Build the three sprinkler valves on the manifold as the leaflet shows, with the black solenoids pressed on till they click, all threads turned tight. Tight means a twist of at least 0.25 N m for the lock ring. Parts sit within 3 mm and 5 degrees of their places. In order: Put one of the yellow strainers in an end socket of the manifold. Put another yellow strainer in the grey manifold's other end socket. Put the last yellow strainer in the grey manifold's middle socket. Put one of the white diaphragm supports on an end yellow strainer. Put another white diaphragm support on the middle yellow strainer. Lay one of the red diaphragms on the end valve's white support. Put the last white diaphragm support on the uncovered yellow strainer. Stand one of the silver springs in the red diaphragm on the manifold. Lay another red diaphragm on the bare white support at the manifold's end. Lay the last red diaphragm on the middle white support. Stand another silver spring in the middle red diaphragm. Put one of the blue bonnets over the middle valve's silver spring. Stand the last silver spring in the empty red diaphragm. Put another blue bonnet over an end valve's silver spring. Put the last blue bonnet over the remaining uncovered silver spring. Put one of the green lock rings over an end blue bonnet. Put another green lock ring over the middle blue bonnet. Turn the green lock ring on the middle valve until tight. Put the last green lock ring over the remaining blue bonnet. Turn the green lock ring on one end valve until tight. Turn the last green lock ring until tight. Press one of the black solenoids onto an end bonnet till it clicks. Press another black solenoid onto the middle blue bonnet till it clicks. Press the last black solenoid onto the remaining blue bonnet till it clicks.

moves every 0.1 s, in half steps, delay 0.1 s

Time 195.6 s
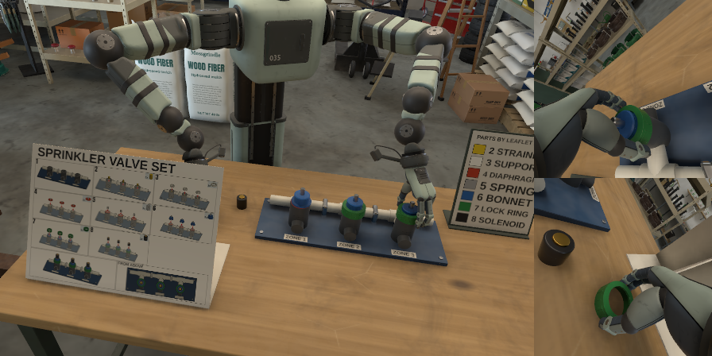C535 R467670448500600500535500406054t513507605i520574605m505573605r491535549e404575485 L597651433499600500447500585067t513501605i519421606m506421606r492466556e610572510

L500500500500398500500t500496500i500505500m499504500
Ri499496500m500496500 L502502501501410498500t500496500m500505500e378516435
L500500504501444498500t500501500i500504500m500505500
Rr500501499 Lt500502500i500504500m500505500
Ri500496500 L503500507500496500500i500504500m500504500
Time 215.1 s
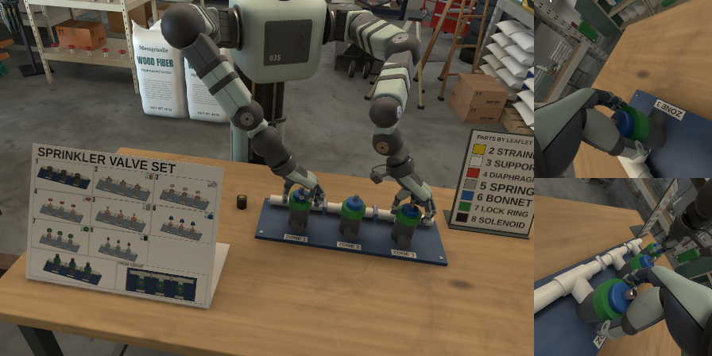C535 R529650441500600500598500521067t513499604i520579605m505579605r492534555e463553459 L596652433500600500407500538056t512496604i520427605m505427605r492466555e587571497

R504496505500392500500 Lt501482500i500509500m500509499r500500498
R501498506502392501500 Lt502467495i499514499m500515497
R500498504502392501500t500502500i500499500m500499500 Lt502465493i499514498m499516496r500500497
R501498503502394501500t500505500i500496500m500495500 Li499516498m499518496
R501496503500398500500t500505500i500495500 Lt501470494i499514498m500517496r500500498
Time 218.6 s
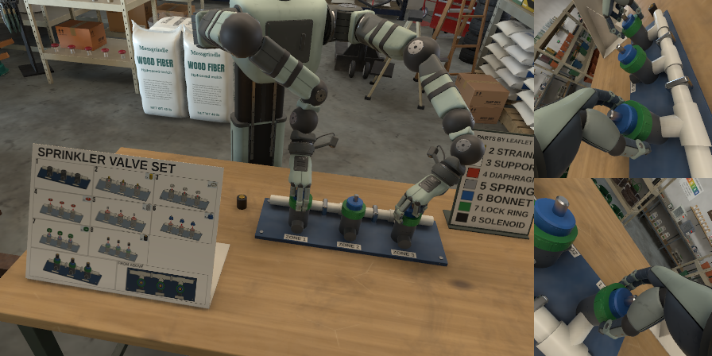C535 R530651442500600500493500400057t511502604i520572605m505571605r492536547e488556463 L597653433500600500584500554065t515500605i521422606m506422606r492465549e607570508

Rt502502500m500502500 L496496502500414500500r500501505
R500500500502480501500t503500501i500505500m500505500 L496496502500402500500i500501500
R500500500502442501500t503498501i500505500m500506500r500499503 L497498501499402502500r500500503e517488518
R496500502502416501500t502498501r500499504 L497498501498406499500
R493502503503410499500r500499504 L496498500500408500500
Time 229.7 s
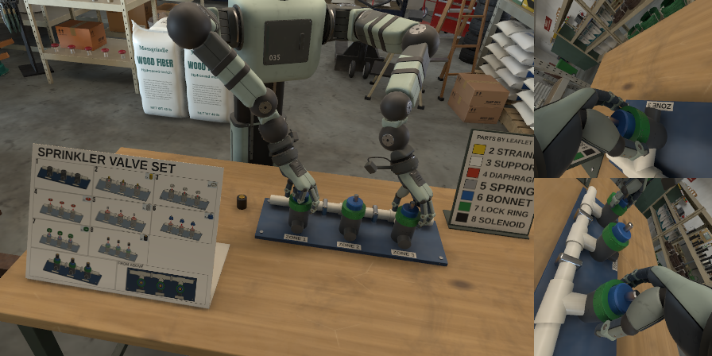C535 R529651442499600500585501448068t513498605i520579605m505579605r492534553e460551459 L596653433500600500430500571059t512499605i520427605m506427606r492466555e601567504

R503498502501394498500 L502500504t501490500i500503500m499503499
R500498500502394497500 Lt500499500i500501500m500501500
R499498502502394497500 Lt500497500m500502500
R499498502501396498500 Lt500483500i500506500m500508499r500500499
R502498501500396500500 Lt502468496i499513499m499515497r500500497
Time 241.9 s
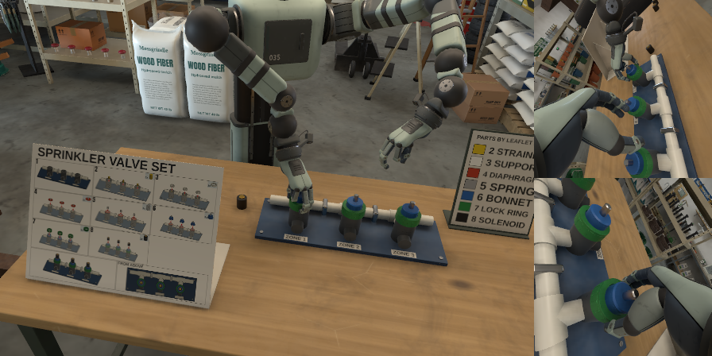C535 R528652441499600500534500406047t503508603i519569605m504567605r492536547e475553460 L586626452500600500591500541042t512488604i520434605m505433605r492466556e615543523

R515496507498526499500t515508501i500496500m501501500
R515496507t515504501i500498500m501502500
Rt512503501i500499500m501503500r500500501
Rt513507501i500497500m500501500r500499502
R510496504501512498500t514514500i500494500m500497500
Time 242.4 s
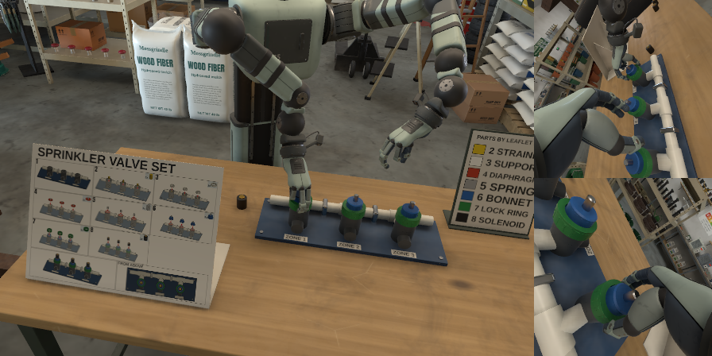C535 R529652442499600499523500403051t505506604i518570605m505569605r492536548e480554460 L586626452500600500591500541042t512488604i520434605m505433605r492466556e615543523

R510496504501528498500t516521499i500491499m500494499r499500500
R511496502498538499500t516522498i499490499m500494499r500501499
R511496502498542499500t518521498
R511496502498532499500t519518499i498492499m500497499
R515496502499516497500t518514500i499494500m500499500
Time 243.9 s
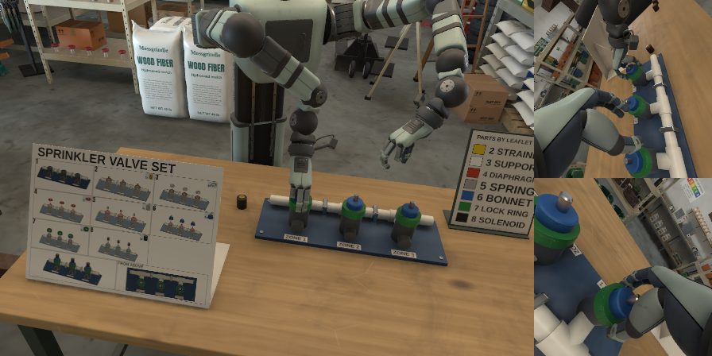C535 R530652442499600500495500400054t499504603i519571605m505570605r492536548e489556463 L586626453499600500591500541042t512488604i520434605m505433605r492466556e615543523

R499500502501438498500t510493501i500508500m500511500r500499504
R496500502500416500500t512494501i501506500
R494500501502412501500t510496501i501504500m500505500r500499505e394492482
R494500501503412499500t505502501i501499500m500498500r500498505
R496498502502410497500t502506500i500496500m500495500r500499504
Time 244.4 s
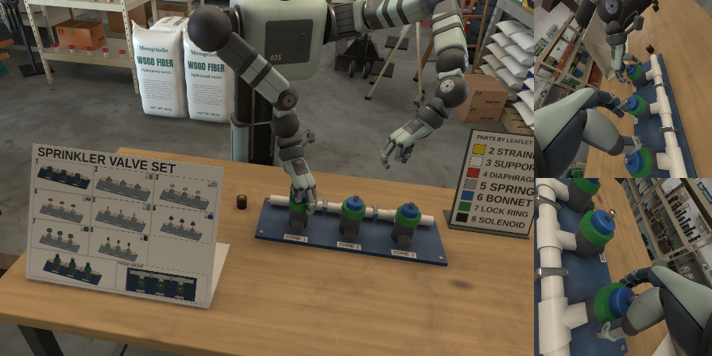C535 R530652442499600500561501421068t513498604i520578605m505579605r492534553e467552459 L586626452499600500591500541042t512488604i520434605m505433605r492466556e615543523

R499498502502406497500t500508500m500495500
R499498502499428497500t500505500i500495500m500495500
R499498502499466497500i500496500m500495500
Ri501500500m500499500
R500500500500498500500t500512500i500497500m500497500r500500499
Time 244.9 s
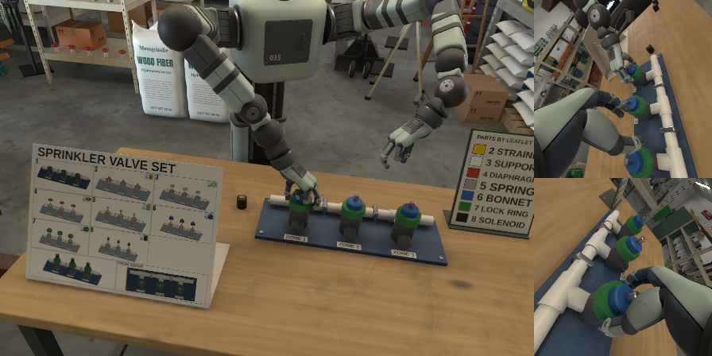C535 R530651442500600500591500459056t514503604i520572605m505572605r492534556e457553459 L586626452499600500591500541042t512488604i520434605m505433605r492466556e615543523

Rt500526497i499490499m500491498r500500497
R499498502t502538492i498483498m500484496
R500498500500516500500m500486497
R502498501500538500500i499482498m500484497r500500498
R501498498499552502500t502532493i499484498m500486497r500500498
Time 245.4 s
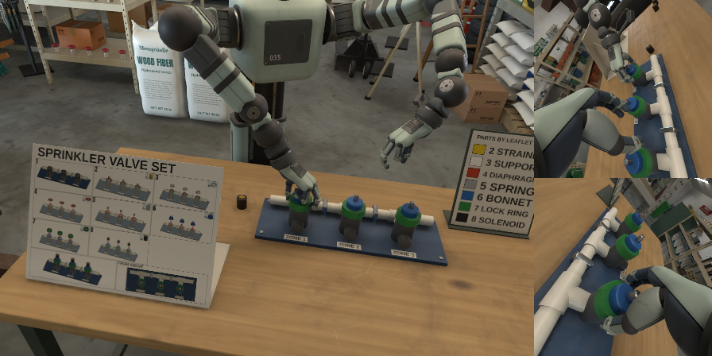C535 R530652443500600500586500448051t510507604i521571605m506570605r492534552e458553459 L586626452500600500591500541042t512488604i520434605m505433605r492466556e615543523

R501498498497556501500t506527495i498487499m499488498r500500498e532502498
R499498497498544499500t511521498i497491500m499491499r500500498
R499496497498522499500t515516499i497494499m499494499r500500498
Rt515512500i497496500m499496500r500500498
Rt513509501i497497500m498497500r500501498
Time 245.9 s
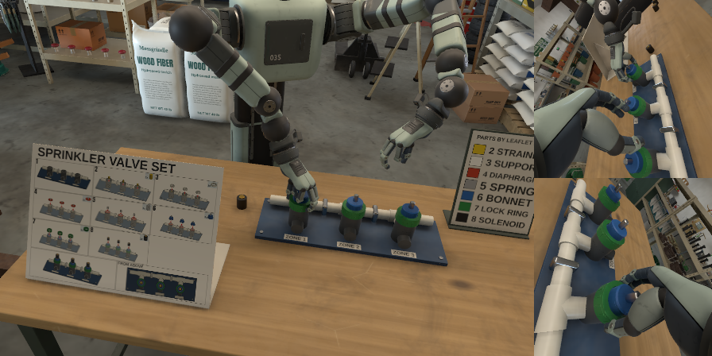C535 R529652442500600499568499427051t506507604i522570605m506570605r492534549e463553459 L586626452500600500591500541042t512488604i520434605m505433605r492466556e615543523

Rt510507501i497498500m499499500 L501498503
R504498505500520500500t511512500i498495500m499497500
R506498506500546500500t512518498i499492499m500495499r500501500
R507498504500564500500t513526496i499488499m500491498
R509496505500568500500t514524496r500501499
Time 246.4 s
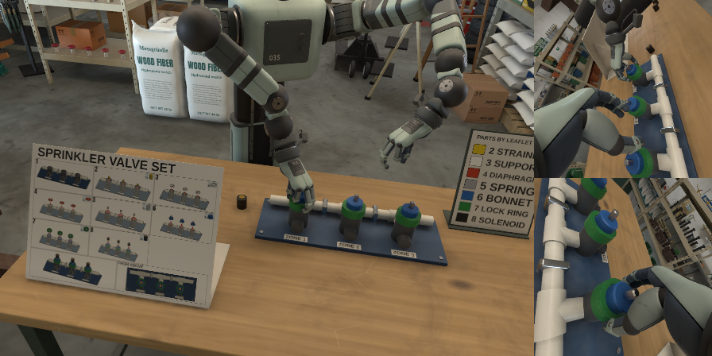C535 R528652441499600500545500411047t505508604i520570605m505566605r492536548e471553459 L586626452500600500591500541042t512488604i520434605m505433605r492466556e615543523

R513494506498552499500t517519498i498491499m500496499
R516494505499526497500t516513499i498495499m500501500
R516494505499510497500t515508501i498497500m500502501
Rt515505501i499499500m500503501
Rt511503501i500499500r500500501
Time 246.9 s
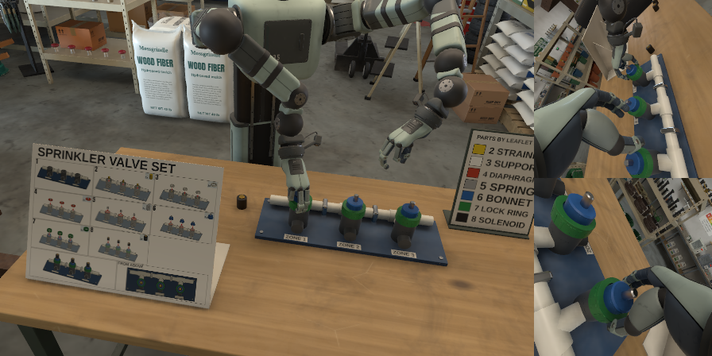C535 R527652441499600499524500403045t502510603i519569605m505566605r492536547e479554460 L586626452500600500591500541042t512488604i520434605m505433605r492466556e615543523

R516496508501502498500t506502501i500499500m500501500
R516496508501498498500t500501500i500499500m500498499r500500499
Rt502500500i500501500m500499499r500500499
hold
Rt505500501i500502500m500501500
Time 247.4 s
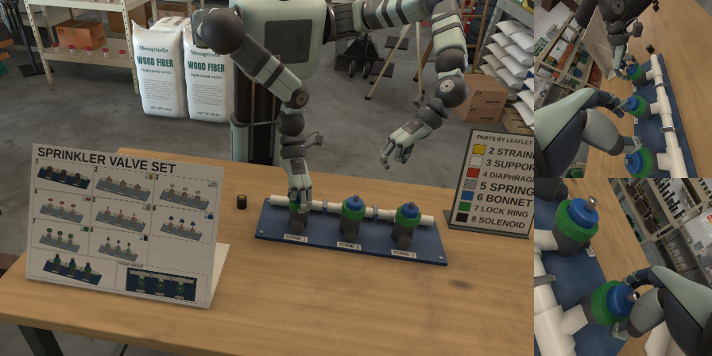C535 R529652442500600500525500403048t497507602i519570605m505567604r492536547e479554460 L586626452500600500591500541042t512488604i520434605m505433605r492466556e615543523

Rt505500501i500502500m500502500
Rt507497501i500505500m500506500r500500501
Rt511493502i501508500m501510500r500499504
Rt513491502i501509500m501511501r500499504
Rt515493501i501505500r500499504
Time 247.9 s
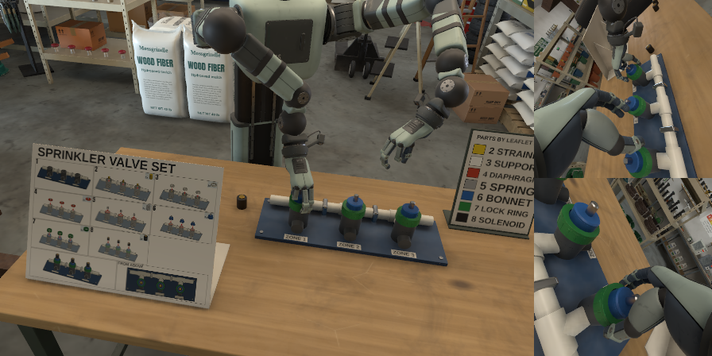C535 R530651442500600500525500403066t507499604i520578605m505578605r492535550e480553460 L587626452499600500591501541042t512488604i520434605m505433605r492466556e615543523

Rt507498500m500503500r500499504
R496490502t501501500r500499504
R496478502t498502500r500499503
R497452501
R499424502t499501500
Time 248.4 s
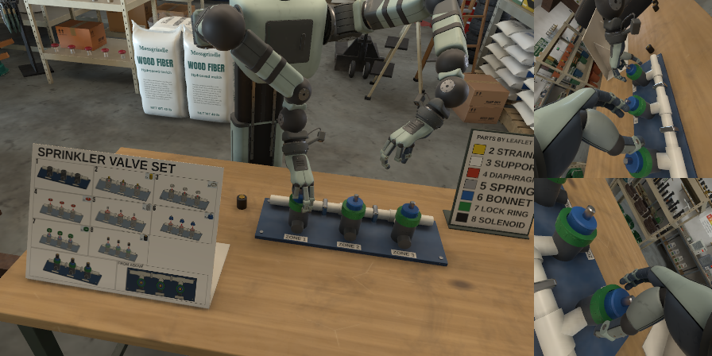C535 R530646442500600500525500403070t513498604i520580605m505580605r492534555e478549461 L586626452499600500591500541042t512488604i520434605m505433605r492466556e615543523

R485420505500498500500e463452510
R465434507500494500500t499502500m500499500
R437462511500492500500t500505500i500496500m500496500
R411494516500492500500t500508500i500493500m500492500
R395512518502492501500t500510500i500490500m500490500
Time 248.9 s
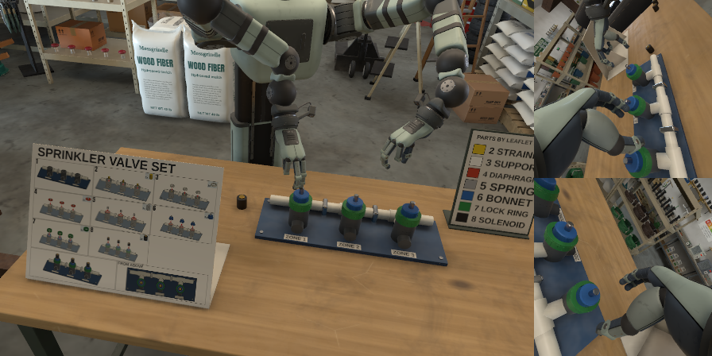C535 R517633444500600499530499405061t513503604i520576605m505576605r492534555e461540463 L587626453499600500591501541042t512488604i520434605m505433605r492466556e615543523

R391516520502492501500t500506500i500494500m500495500
R391516520500492500500t500505500i500495500m500495500e365532518
R393516521501492498500t500501500i500499500m500499500e347548535
R395516522501492498500t500506500i500497500m500497500e341556560
R395514525500492500500t500501500i500498500m500499500e342572586
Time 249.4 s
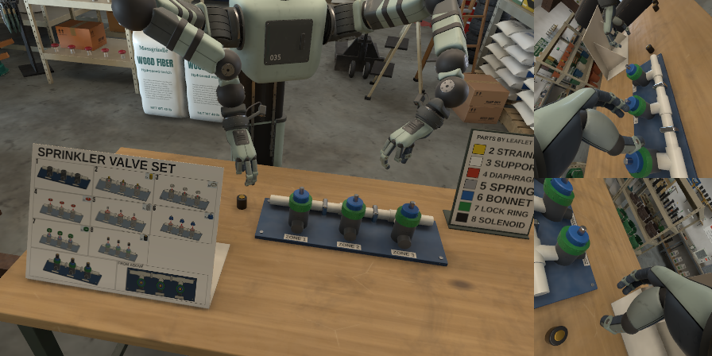C535 R488638449500600500537500407046t513510604i520569605m505569605r492534555e423549472 L586626452499600500591500541042t512488604i520434605m505433605r492466556e615543523

R406512527500492500500t500502500m500499500e361582600
R423512526500494500500t500507500i500496500m500496500r500500499e389592608
R434512523500494500500t500501500i500499500m500499500r500500501e415614612
R438512525500492500500t500506500i500496500m500497500r500500499e439632627
R436510529500492500500t500497500i500501500m500501500r500500501e462622631
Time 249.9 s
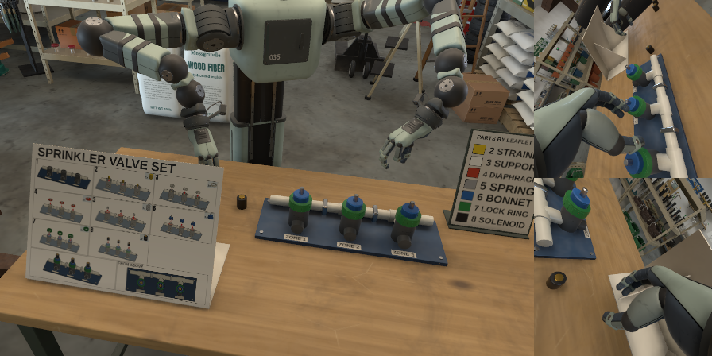C535 R467641455501600499543499410038t513515604i520565605m505566605r492534555e394579504 L586626452500600500591500541042t512488604i520434605m505433605r492466556e615543523

R422512535502494501500e481588634
R415512539500494500500m500501500e500568638
R409514545499494502500e512556641
R408516551499492502500
R411516553500492500500
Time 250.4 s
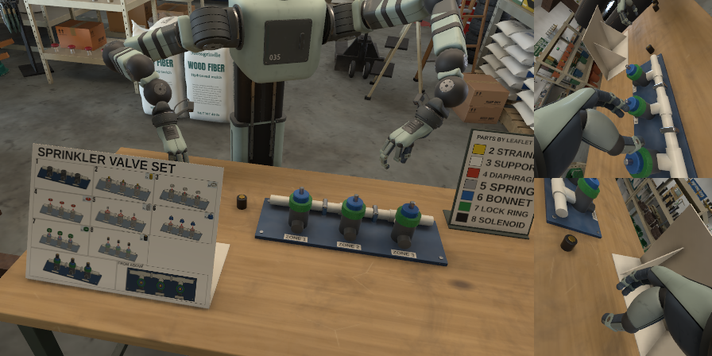C535 R443645466500600499549499413041t513513604i520566605m505567605r492534556e395598543 L586626452500600500591500541042t512488604i520434605m505433605r492466556e615543523

R413516557500492500500e524494602
R414514560500492500500e516458589
R412514563500492500500e510428576
R414514564500492500500e507416561
R415516565500492500500e506408544
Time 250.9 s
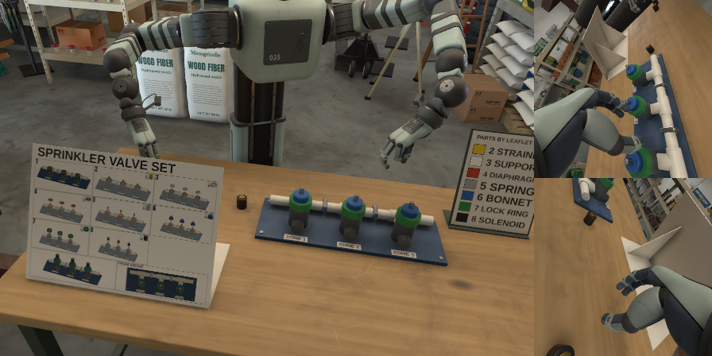C535 R419649482501600500555499417042t513512604i520566605m505567605r492534556e399586566 L586626452500600500591500541042t512488604i520434605m505433605r492466556e615544523

R415516565499492502500e500400523
R417514562499494502500e500410507
R426512556500494500500e496424495
R449508541e496446488
R469506528500498500500e497466486
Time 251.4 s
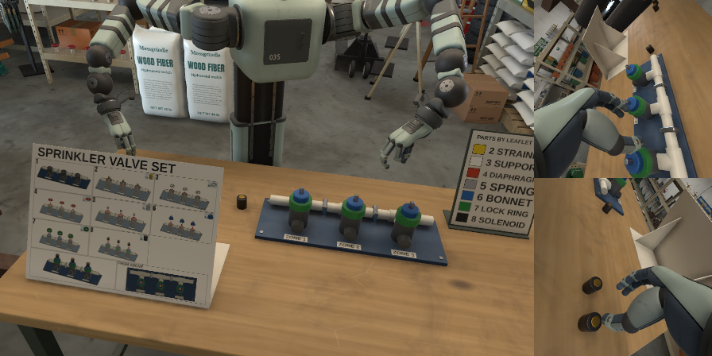C535 R399653497500600500560499420042t513512604i520566605m505567605r492534556e399564568 L586626452500600500591500541042t512488604i520434605m505433605r492466556e615544523

R484502514
hold
R502498501
hold
hold
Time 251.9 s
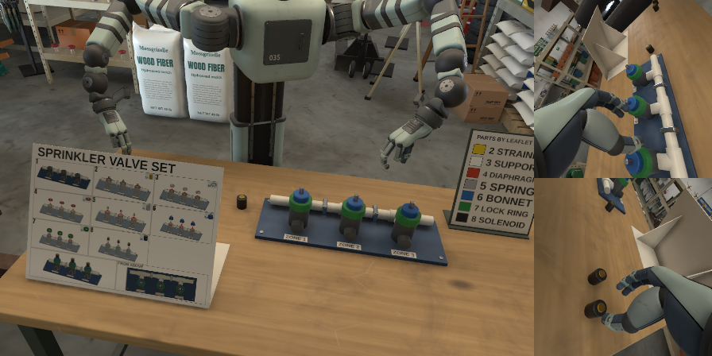C535 R397654498500600500560499420042t513512604i520566605m505567605r492534556e399562567 L586626452500600500591500541042t512488604i520434605m505433605r492466556e615544523

hold
hold
R503500502
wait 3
R498518503e492500486
R493538503e484502472
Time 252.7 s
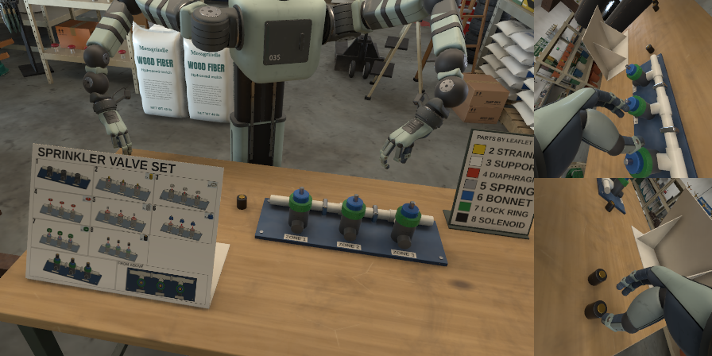C535 R397655498500600500560499420042t513512604i520566605m505567605r492534556e398562566 L586626452500600500591500541042t512488604i520434605m505433605r492466556e615544523

R493552503e481508462
R496554502t500502500i500498500m500499500e481510462
R498542503t500505500i500495500m500495500
R501528503t500505500i500495500m500492500
R502512504t500505500i500495500m500495500
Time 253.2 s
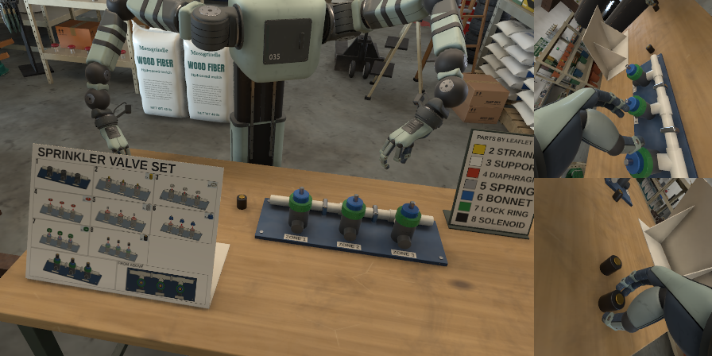C535 R396668498501600500560499420034t513516604i520562605m505562605r492534556e394565558 L586626452500600500591500541042t512488604i520434605m505433605r492466556e615543523

R502502504t500504500i500495500m500495500
Rt500504500i500495500m500496500
Rt500501500i500499500m500499500
Rt500507499i499496499m500497499r500500499
Rt501517495i499492497m500493497r500500497
Rt502523492i499488496m500489496
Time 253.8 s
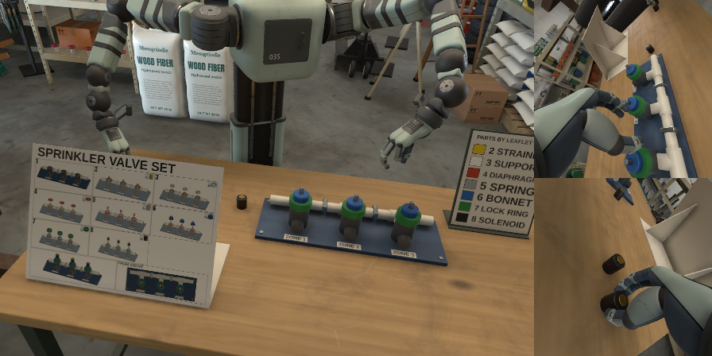C535 R396668499500600500560499420023t513521604i520557605m505557605r492534554e394566558 L586626452500600500591500541042t512488604i520434605m505433605r492466556e615543523

Rt502520493i499490497m500491496
Rt502518495i499489498m500490497r500500498
Rt501516495i498490498m500491497r500500498
Rt501515496i498491498m500492498r500500498
Rt501511497i499494498m500495498r500500498
R501496503t501506499i500496499m500497499r500500498
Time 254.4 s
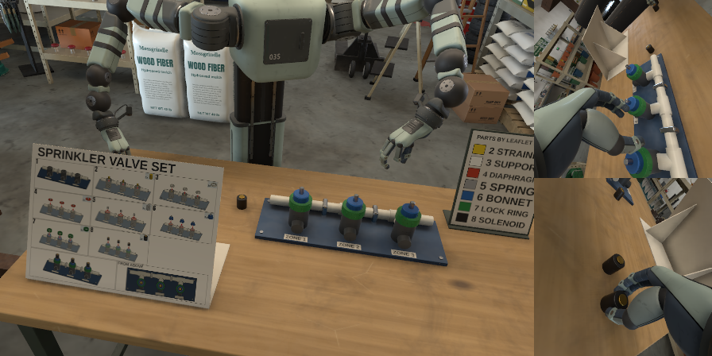C535 R396668498500600500560499420022t513522604i520556605m506557605r492534550e394566558 L586626452500600500591500541042t512488604i520434605m505433605r492466556e615543523

R501484503t501504499i500497499m500498499r500501498
R502468501500498500500t501504499i499498499e502468497
R510444499500492500500r500501500e505444489
R520428494500488500500t500507498i499497499m500497499
R540432485500486500500t501512497i499494499m499495499r500501500
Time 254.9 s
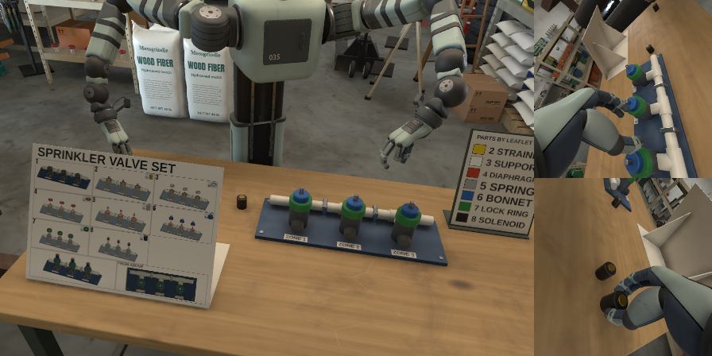C535 R398657498500600500564500423024t513521604i520557605m506557605r492535549e396555557 L586626452500600500591500541042t512488604i520434605m505433605r492466556e615544523

R561444477500484500500t501516496i499492499m499493498r500501499
R582460470500482500500t501517495i499491498m500492497
R595472464500482500500m500492497r500501498
R600478460500484500500t501514497i499492498m500493498
R602478459500484500500t501512497i499493498m500494498
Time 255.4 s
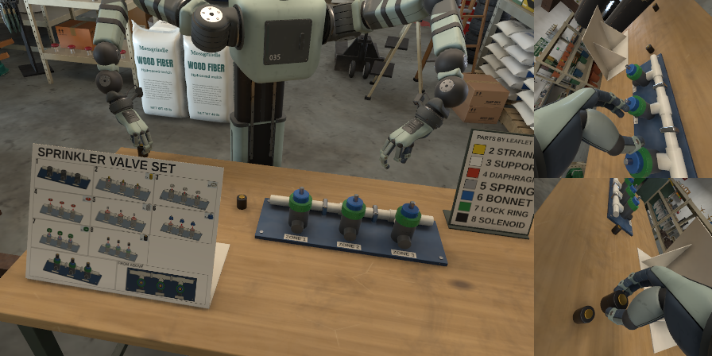C535 R420647488500600500576500435022t513522604i520556605m505556605r492536547e395549552 L586626452500600500591500541042t512488604i520434605m505433605r492466556e615544523

R602478459498482499500t501510498i499494499m500495499
R601478461498482499500t501508498i499496499m500496499e479532450
R601478461500484500500t500506499m500497499e479540435
R600478460500486500500t500504499i500497499m500498499r500499501
R600478460500486500500t500503499i500498499r500499502
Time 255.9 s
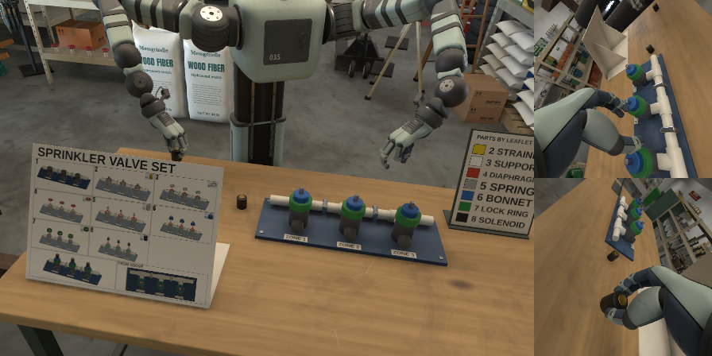C535 R448641477500600500585500447023t513521604i520556605m505557605r492536547e390557536 L586626452500600500591500541042t512488604i520434605m505433605r492466556e615543523

R602478459498488499500i500498500m500499500r500499503
R602478459498488499500t501506499m500498499r500499503
R601478461499488502500t501510498i499495499m500496499r500500501
R601478461499490502500t501512497i499494498m500495498r500500499
R602478459500492500500t501510498r500501498
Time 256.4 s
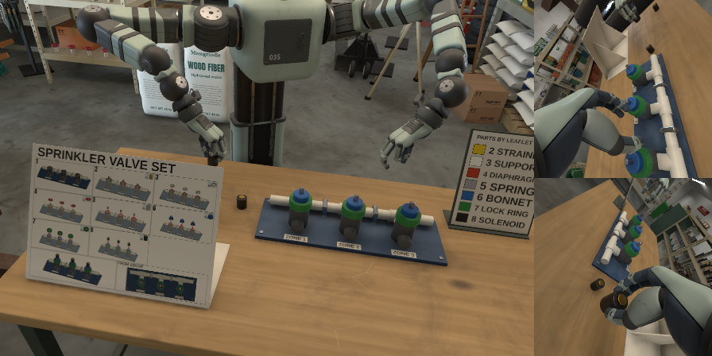C535 R475636465500600500590500457023t513521604i520556605m505557605r492535550e393570504 L586626452500600500591500541042t512488604i520434605m505433605r492466556e615543523

R602476459500492500500i499495499
R602476459498492499500t500509498r500501498
R601478461498492499500e589530397
R601478461499492502500m500496499
R603478462500494500500t501508499i500496499
